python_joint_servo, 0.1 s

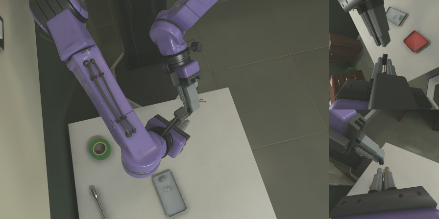R joints 106 -6 20 41 56 -106 93, 563 1 140, -45 54 -71, 77 64 0, 9. L joints 128 6 47 116 -94 -73 78, 514 43 129, 69 13 -71, -58 -48 -66, 14. Torso joints 724. Camera 802 -86 845, -38 7 -92, 24 97 -2
right.servo_j([1.857, -0.104, 0.343, 0.723, 0.978, -1.843, 1.615])
right.gripper.move(0.009)
left.servo_j([2.237, 0.111, 0.823, 2.019, -1.637, -1.270, 1.359])
left.gripper.move(0.014)
torso.move(0.724)

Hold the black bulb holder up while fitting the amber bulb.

right.servo_j([1.866, -0.102, 0.349, 0.723, 0.982, -1.856, 1.628])
right.gripper.move(0.000)
left.servo_j([2.248, 0.116, 0.829, 2.022, -1.624, -1.271, 1.348])
left.gripper.move(0.000)
